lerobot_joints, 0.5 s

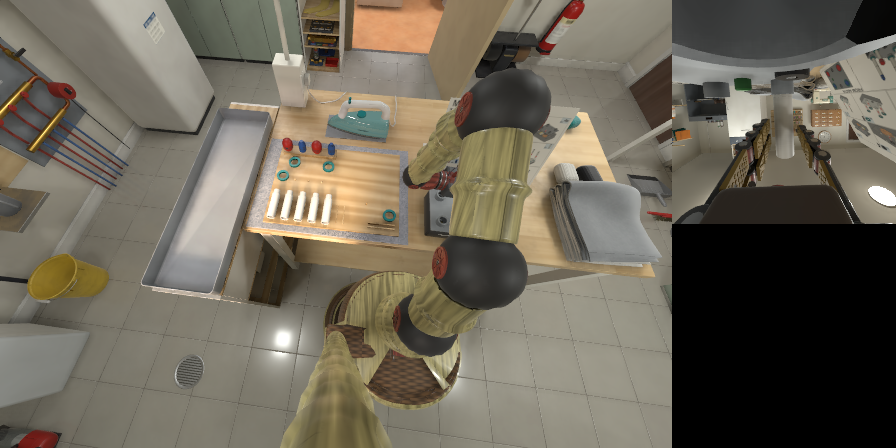R joints 5 20 36 106 -89 84 -17, 461 -317 143, -7 -99 -11, 100 -7 0, 44. Torso joints 216. Base. Camera 35 192 797, 38 2 -92, 6 -100 0
{"j1.pos": 5.3, "j2.pos": 20.5, "j3.pos": 36.1, "j4.pos": 106.3, "j5.pos": -89.3, "j6.pos": 83.6, "j7.pos": -16.8, "grip.pos": 33, "t1.pos": 215.7, "forward.pos": 0.0, "left.pos": 0.0, "turn_left.pos": 0.0}

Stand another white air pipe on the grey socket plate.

{"j1.pos": -6.3, "j2.pos": 14.4, "j3.pos": 35.5, "j4.pos": 109.1, "j5.pos": -76.4, "j6.pos": 80.6, "j7.pos": -12.0, "grip.pos": 28, "t1.pos": 215.7, "forward.pos": 0.0, "left.pos": 0.0, "turn_left.pos": 0.0}
